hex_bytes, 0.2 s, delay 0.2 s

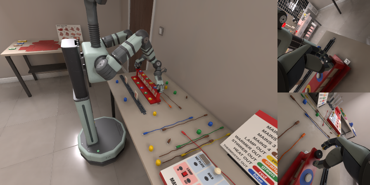R 206 584 836, -1 100 0, 24 0 -97, 52, tips 13 7 104, 20 71 105, 5 72 105, -8 34 55. L 32 587 1238, 0 100 0, 96 0 28, 22, tips 19 -20 104, 21 -57 106, 3 -54 105, -8 -36 47. Base. Camera 714, 4 60 80, 100 -7 0

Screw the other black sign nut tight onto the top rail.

8098007F57F37EF2B55A480080080080080080080080080080080080080A80D7E78048022E26B57D78538007F47B480081979780080080080D800800800
